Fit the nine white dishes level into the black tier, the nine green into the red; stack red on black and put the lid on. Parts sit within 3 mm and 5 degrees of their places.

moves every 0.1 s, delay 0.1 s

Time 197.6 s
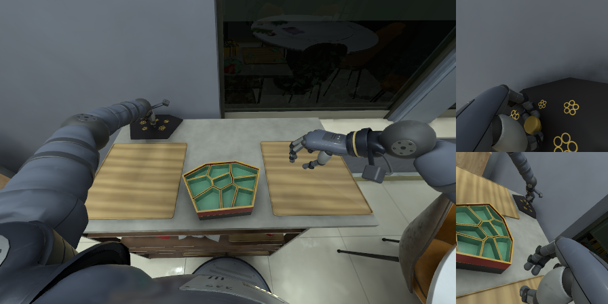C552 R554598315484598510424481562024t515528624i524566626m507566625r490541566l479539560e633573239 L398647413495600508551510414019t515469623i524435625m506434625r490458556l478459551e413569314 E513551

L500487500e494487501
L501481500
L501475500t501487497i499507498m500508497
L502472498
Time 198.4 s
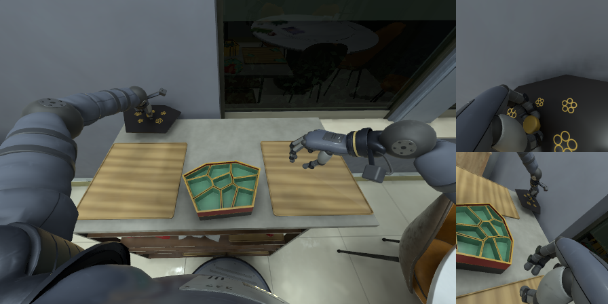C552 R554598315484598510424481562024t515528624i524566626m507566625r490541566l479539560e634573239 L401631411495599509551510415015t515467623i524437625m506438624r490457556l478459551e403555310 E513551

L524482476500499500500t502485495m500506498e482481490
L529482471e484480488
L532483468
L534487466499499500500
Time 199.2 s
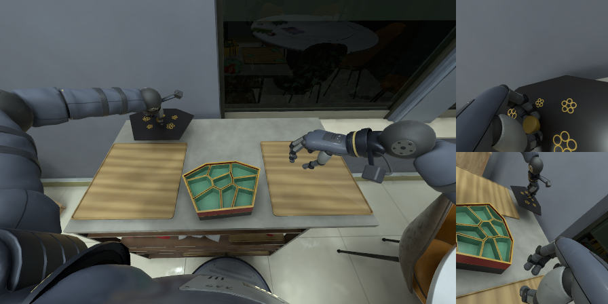C552 R554598315484598510424481562024t515528624i524566626m507566625r490541566l479539560e633573239 L427622385494599509553511416014t515467623i523437625m507439625r490457556l478459551e393546303 E513551

L534499466e505498504
L534499466e508499506
Re501497500 L535499466499499500500e510498508
L534499466e513499510
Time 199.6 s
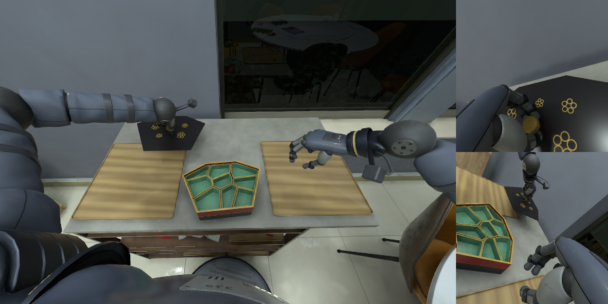C552 R554598315484598510424481562024t515528624i524566626m507566625r490541566l479539560e634572239 L441621371494599509554511416014t515467623i523437625m507439625r490457556l478459551e396544305 E513551

L534499466e515499511
L534500466500499500500e516500512
L534499466e521501514
L534499467e524500515
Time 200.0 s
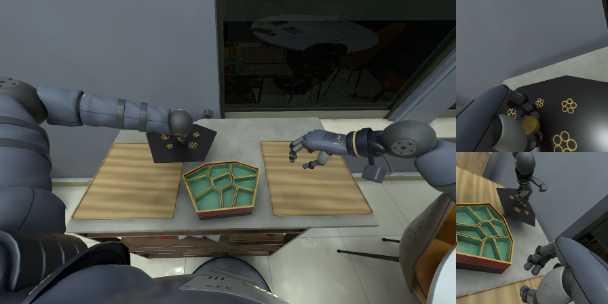C552 R554598315484598510424481562024t515528624i524566626m507566625r490541566l479539560e634572239 L456622356494599509555511417014t515467623i523437625m507438625r490457556l478459551e403545310 E513551

L534500466499499500500
L534499466
L534498467
L533499466e534504514
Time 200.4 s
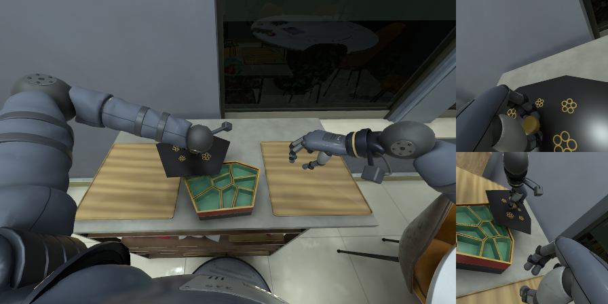C552 R554599315484598510424481562024t515528624i524566626m507566625r490541566l479539560e634572239 L471622342494599509556511418015t515467623i523437625m507438625r490457556l478459551e415548317 E513551

L533499466499499500500e539506513
L533499467e540505512
Re501497499 L533499467e546497510
L529499470500499500500e545492507
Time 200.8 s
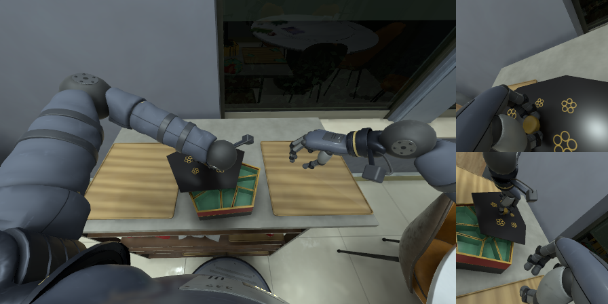C552 R554599315484598510424481562024t515528624i524566626m507566625r490541566l479539560e634572239 L486622327494599508557510418015t515467623i523437625m507438625r490457556l478459551e434549322 E513551

L524498475e542488503
L518497483e530488501
L511498488e519492500
L505499494e509495500
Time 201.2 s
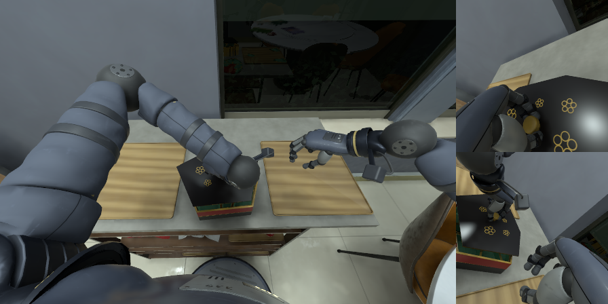C552 R554598315484598510424481562024t515528624i524566626m507566625r490541566l479539560e633571239 L495621318494599509557511419015t515467623i523437625m507438625r490457556l478459551e448545323 E513551

L501499498e502499500
Le500499500
hold
hold
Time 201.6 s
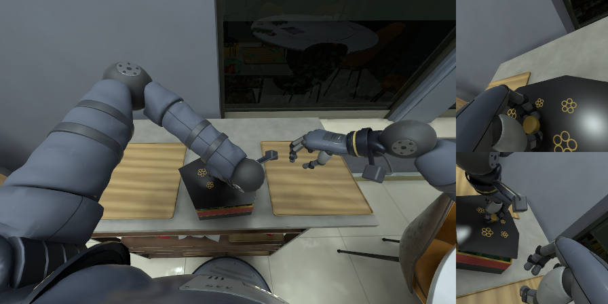C552 R554598315484598510424481562024t515528624i524566626m507566625r490541566l479539560e634571239 L496622317494599508557510419015t515467623i523437625m507438625r490457556l478459551e449544323 E513551

hold
hold
L500503502500502497500
L501507503500503494500
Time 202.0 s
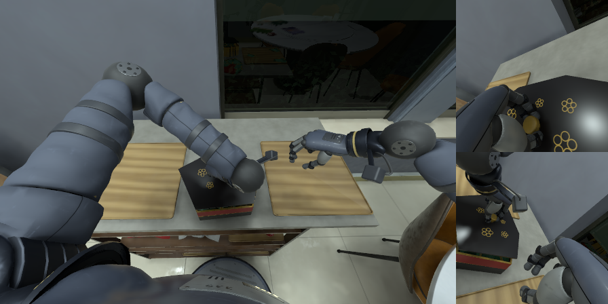C552 R554598315484598510424481562024t515528624i524566626m507566625r490541566l479539560e634571239 L496622317495600508557510418015t515467623i523437625m507438625r490457556l478459551e448545323 E513551

L500508502500502495500
L499507500
L500505498
L501503497
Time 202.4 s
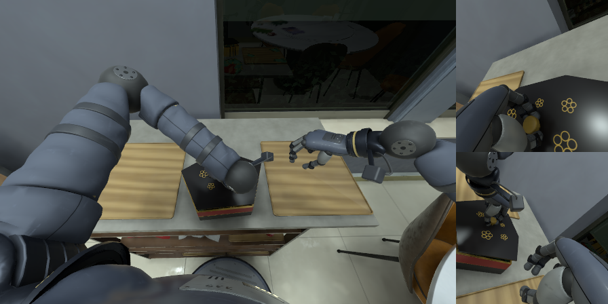C552 R554598315484598510424481562024t515528624i524566626m507566625r490541566l479539560e634571239 L497626318500600508555507417015t515467623i523437625m507438625r490457556l478459551e446547323 E513551

L501501495
L500500494
L500499495
L501500497499500500500
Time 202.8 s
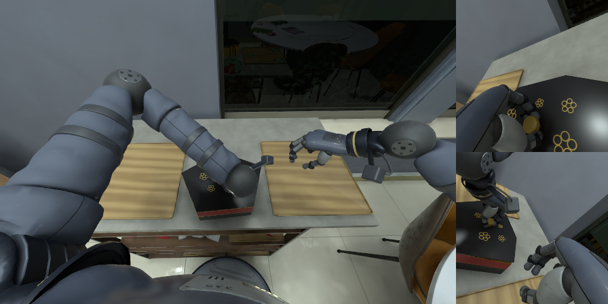C552 R554598315484598510424481562024t515528624i524566626m507566625r490541566l479539560e634571239 L497627316500600508556507417015t515467623i523437625m507438625r490457556l478459551e447548323 E513551

L500501499497500500500
L500501500496500500500
L500502501496500500500
L500502501496500500500
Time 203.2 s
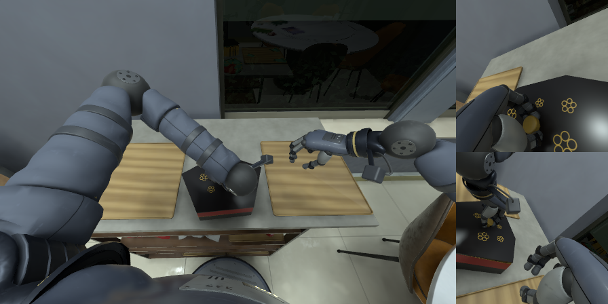C552 R554598315484598510424481562024t515528624i524566626m507566625r490541566l479539560e634571239 L497628316500600504556503417015t515467623i523437625m507437625r490457556l478459551e445549323 E513551

L500501502497500500500
L500500502498500500500
L500500501
hold
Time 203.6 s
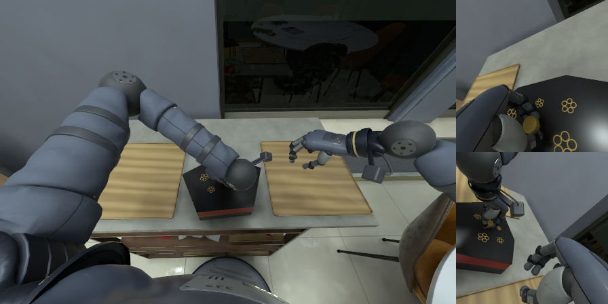C552 R554598315484598510424481562024t515528624i524566626m507566625r490541566l479539560e634571239 L497629317501600500556499417015t515467623i523437625m507438625r490457556l478459551e444549323 E513551

L500500500
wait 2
L500501500t501492498i500505499m499504499
Lt500501500i500501500m500501500
Lt500501500i500498500m500498500
Lt500503500i500497500m500497500
Lt500504500i500495500m500495500
L499501500t500509500i500490500m501490500r500501502l500501501
Lt501515501i500485501m501485501r500503503l501503503
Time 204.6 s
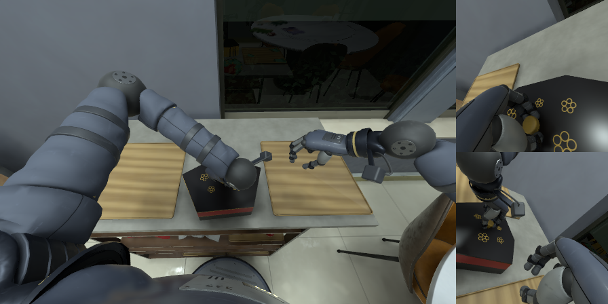C552 R554598315484598510424481562024t515528624i524566626m507566625r490541566l479539560e634571239 L497629317501600500556499417021t514471623i523434624m506434625r490457556l478459551e444549324 E513551

Lt501515501i500486501m500486501r500502506l501502505
Lt501512500i500489500m500490500r500501504
Lt500501500i500493500m499493500l500500502
L500497501t500505500i500487499m499488499r500500502l500500502e500495500
